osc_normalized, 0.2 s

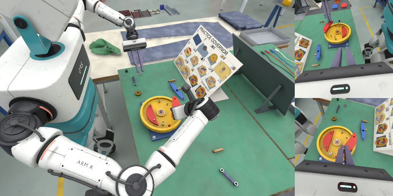R 507 -6 125, -20 58 -79, 95 32 0, 5. L 350 252 158, 19 -74 -65, -97 -25 0, 16. Base. Camera 359 -446 735, 3 65 -76, 100 -5 0

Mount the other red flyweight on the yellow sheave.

[-0.010, 0.035, -0.021, -0.004, -0.004, 0.227, 1.00, 0.000, 0.000, 0.000, 0.000, 0.000, 0.000, 0.75, 0.000, 0.000, 0.000]
